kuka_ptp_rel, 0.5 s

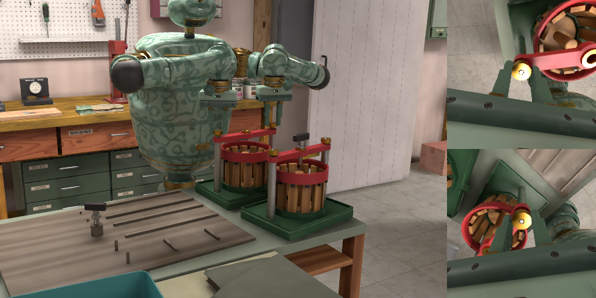R joints 101 35 -84 124 -123 117 95, 374 -109 234, 0 -1 -100, -70 -72 0, 29. L joints 88 31 -70 119 141 -136 -70, 396 106 234, 0 0 -100, -46 -89 0, 28. Torso joints 318. Base. Camera 1511 -1031 570, -74 62 -26, 64 77 1

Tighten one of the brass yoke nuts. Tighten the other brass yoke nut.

R: PTP_REL {A1 -6.28, A2 -0.87, A3 6.15, A4 -0.30, A5 -7.11, A6 7.83, A7 45.19}
R: GRIP(0.2)
L: PTP_REL {A1 -0.29, A2 0.05, A3 -0.28, A4 -0.42, A5 -0.43, A6 0.40, A7 -50.29}
L: GRIP(0.5)
SET_torso({t1 2.1})
